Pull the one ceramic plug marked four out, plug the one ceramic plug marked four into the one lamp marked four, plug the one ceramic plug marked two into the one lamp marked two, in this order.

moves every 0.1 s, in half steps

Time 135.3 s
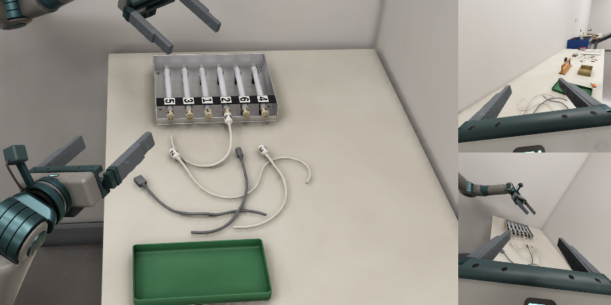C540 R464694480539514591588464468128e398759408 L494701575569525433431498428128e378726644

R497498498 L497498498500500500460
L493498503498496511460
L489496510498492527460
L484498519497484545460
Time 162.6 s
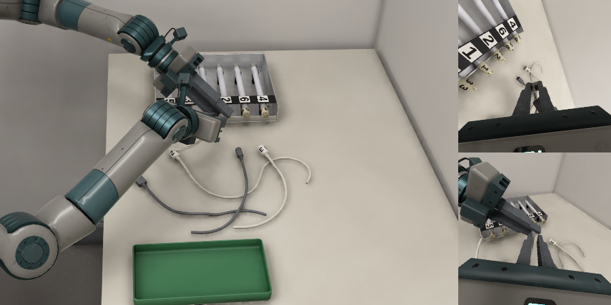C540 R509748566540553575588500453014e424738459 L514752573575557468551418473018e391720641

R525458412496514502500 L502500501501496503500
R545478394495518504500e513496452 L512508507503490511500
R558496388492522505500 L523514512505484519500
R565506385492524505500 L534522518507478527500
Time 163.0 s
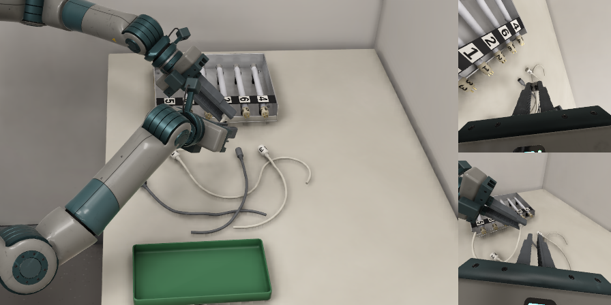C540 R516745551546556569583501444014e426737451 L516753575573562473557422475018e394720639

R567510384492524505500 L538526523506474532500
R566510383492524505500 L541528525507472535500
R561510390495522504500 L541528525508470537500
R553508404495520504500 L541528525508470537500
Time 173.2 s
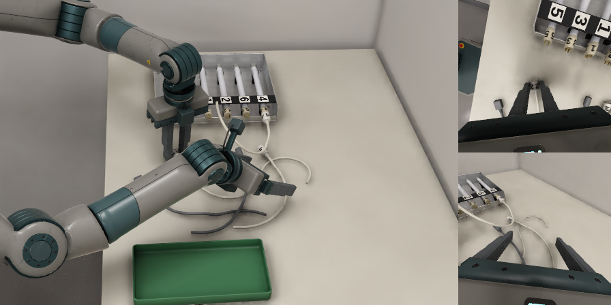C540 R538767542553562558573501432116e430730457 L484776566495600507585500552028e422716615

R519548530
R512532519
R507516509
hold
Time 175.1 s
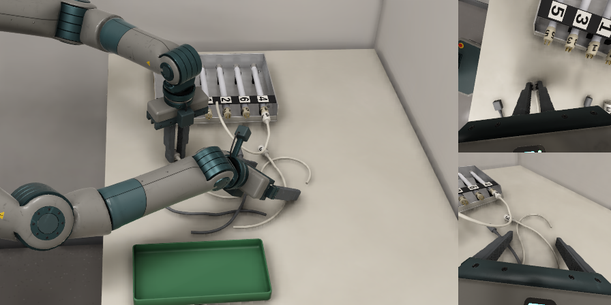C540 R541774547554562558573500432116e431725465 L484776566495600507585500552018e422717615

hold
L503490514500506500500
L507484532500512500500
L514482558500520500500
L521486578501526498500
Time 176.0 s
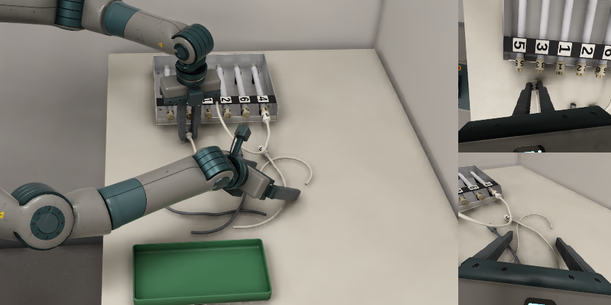C540 R541774547554562558573500432116e431725465 L491774582497600508594500533018e421710621

L589474530501534498500
L595476520501528498500
L590484514501520498500
L578490510501512498500
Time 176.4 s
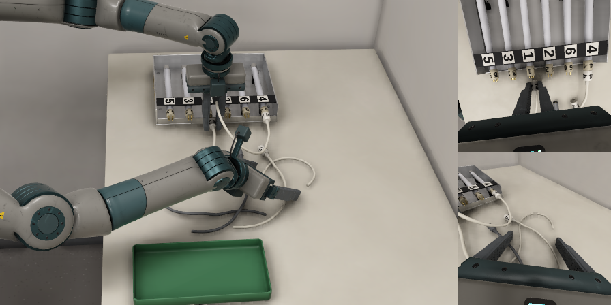C540 R541774547554562558573500431116e431725465 L507770588498600508599501515018e428705613

L559494507502508497500
L540496508502504497500
L520496505
hold
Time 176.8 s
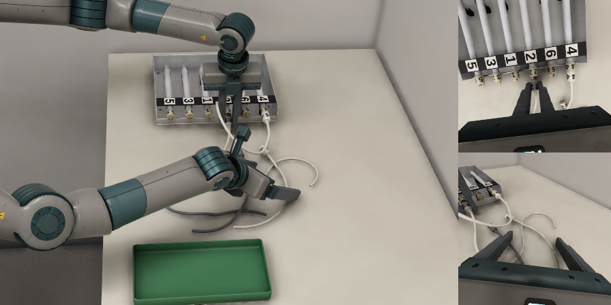C540 R541774547554562558573500432116e431725465 L515770590499600508599500511018e433702607

hold
hold
hold
hold
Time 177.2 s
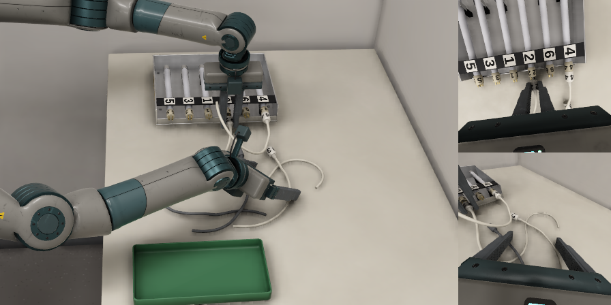C540 R541774547554562558573500432116e431725465 L516770590499600509599500511018e433702607

hold
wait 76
L496496500
L496496502
L494496506
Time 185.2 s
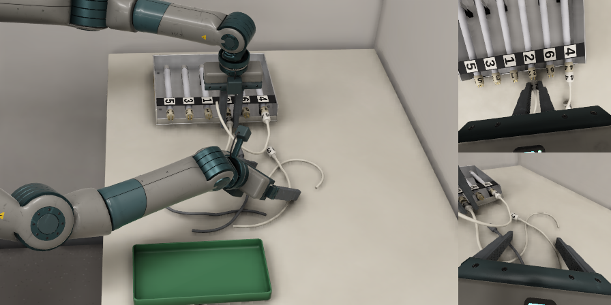C540 R541774547554562558573500432116e431725465 L515770590499600509599500511018e433702607

L495496509
L495496509501500498500
L496496511
L495496516
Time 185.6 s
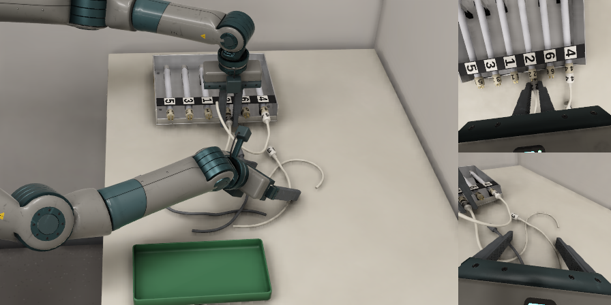C540 R541774546554562558573501431116e431725465 L515770591500600508599499511018e433702608

L495496520503500499500
L496498523504498500500
R496496500 L496498523507498500500
R496496500 L494498525
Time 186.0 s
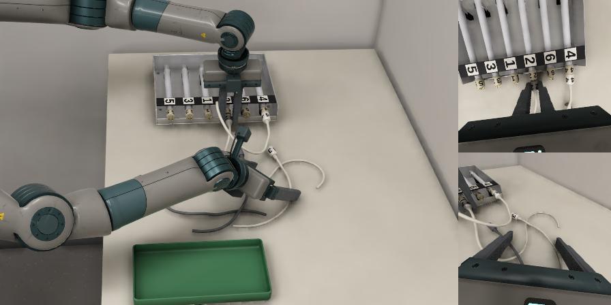C540 R541774546554562558573501432116e431725465 L515770592499600509599500511018e432702608

L496498523
hold
hold
R496496500
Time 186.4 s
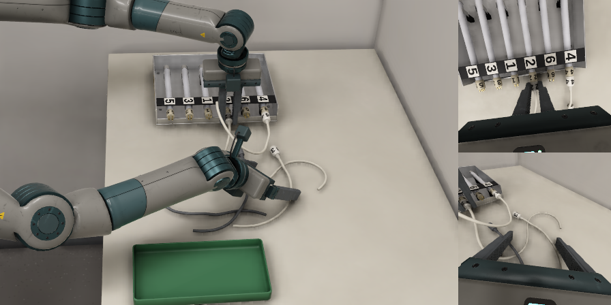C540 R541774547554562558573501432116e431725465 L515770593500600509599499511018e432702609

R495496497
hold
hold
hold
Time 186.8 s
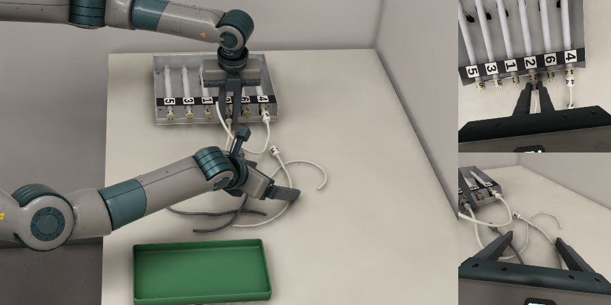C540 R541774547554562558573500432116e431725465 L515770593500600509599499511018e432702609

L496496507503500499500
L498496499500500500500
L499496495
L498496492
R497496498
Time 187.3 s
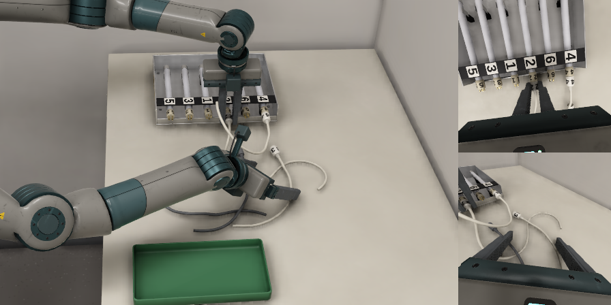C540 R541774547554562558573500432116e431725465 L515770593499600509599500511018e432702608

hold
hold
R496496495 L498496492498500499500
hold
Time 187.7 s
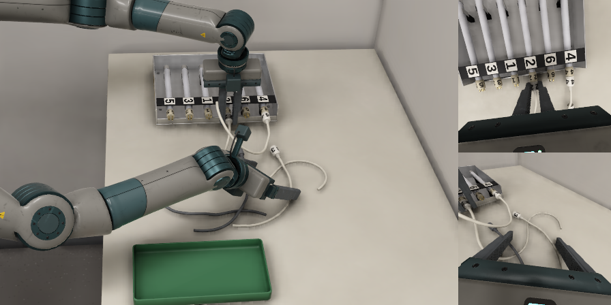C540 R541774547554562558573500432116e431725465 L515770593499600509599500511018e432702608

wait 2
R496496500 L497496493
hold
L498496492
hold
R495496497 L497496498500500500500
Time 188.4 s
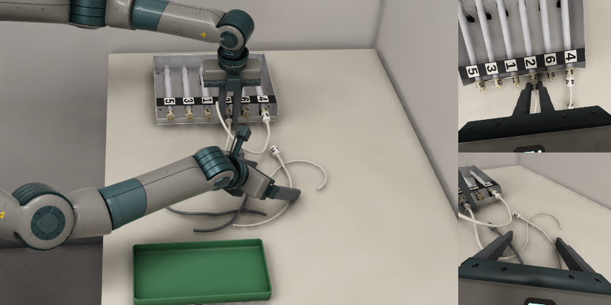C540 R541774547554562558573500431116e431725465 L515770593500600509599500511018e432702608

hold
hold
hold
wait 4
L497496498500500500512
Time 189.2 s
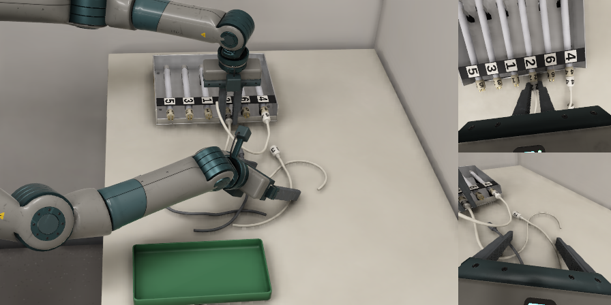C540 R541774547554562558573500432116e431725465 L515770593499600509599500511018e432702608

hold
hold
R495486497 L498484496
R492474493 L500462493499500497500
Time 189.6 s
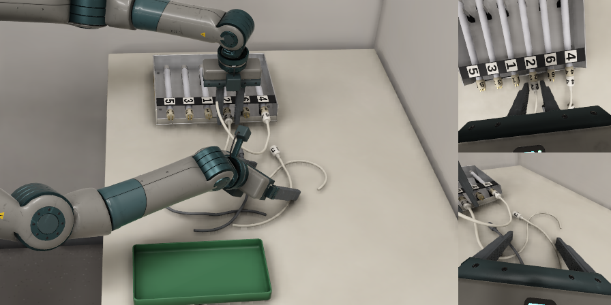C540 R541774547554562558573500432116e431725465 L515769593499600509599500511030e432702608

R482456480 L498432492
R464442462 L494406494500500496500
R451428442 L486388496505498491500
R444418429 L478378498509498485500
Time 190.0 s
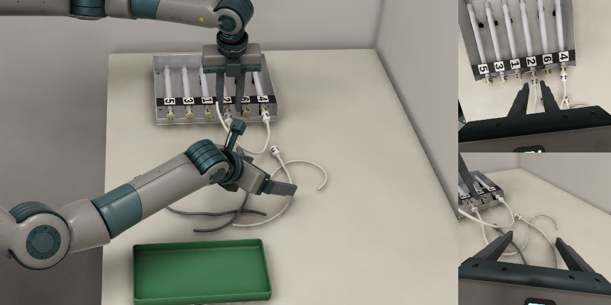C540 R538766542554562557573500431116e430730456 L515757592502600509599497511030e432697612

R449412422 L469378498511498478500
R456408418 L463378499513498475500
R464406416 L463388499513498475500
R468404413e506496429 L467402497512500477500
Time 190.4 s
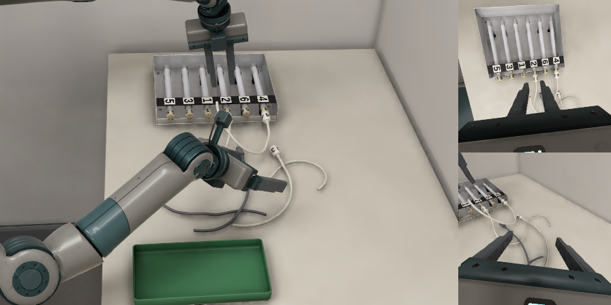C540 R530753530554561557573500431116e429735441 L510738592515598516598484511030e427691621

R472410418 L476428497510500483500
R475420429 L483456497
R483440448
L496492500
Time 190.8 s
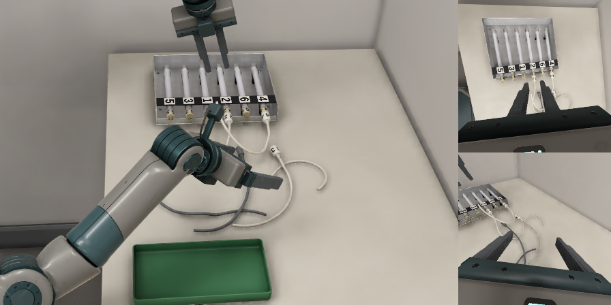C540 R527740518554561557573500431116e429734432 L507729592522595520596476510030e425689625

hold
hold
hold
R498496496
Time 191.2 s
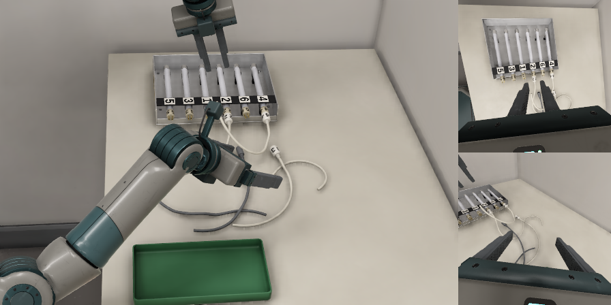C540 R526738517554562558573500432116e430733431 L507729592522596520596476510030e425689625

hold
hold
hold
R498498499
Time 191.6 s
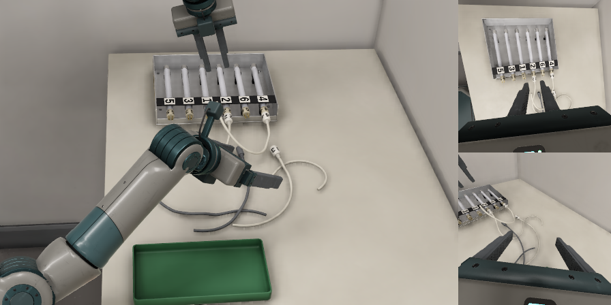C540 R526738517554562558573500432116e430733430 L507729592522596520596476510030e425688625

hold
hold
hold
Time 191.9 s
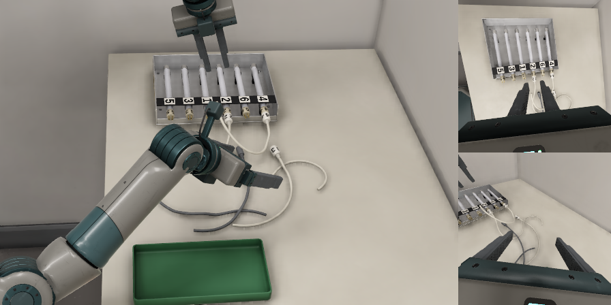C540 R526738517554562558573500432116e430733430 L507729592522596520596476510030e425688625

hold
hold
hold
hold
hold
hold
R499498497
done
